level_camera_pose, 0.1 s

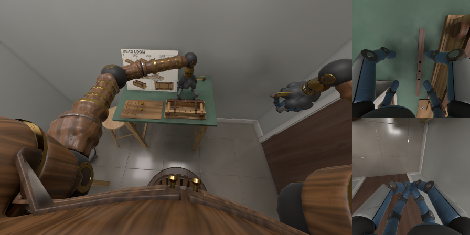R 565 513 386, 19 95 25, 71 -31 64, 5, tips 0 -13 178, 11 0 179, 0 12 178, -12 0 178. L 79 686 636, 0 100 0, 70 0 -71, 115, tips 0 67 179, 67 0 179, 0 -67 178, -67 0 179. Base. Camera 731, 0 85 52, 100 0 0
R641628347519595525571469564005t500500500i500500500m500500500r500500500 L520672409500600500570500429115t500500500i500500500m500500500r500500500 B500500500

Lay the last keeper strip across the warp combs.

R641628347518595525571469564000t500502499i496500498m500496498r503500498 L520673409500600500570500429115
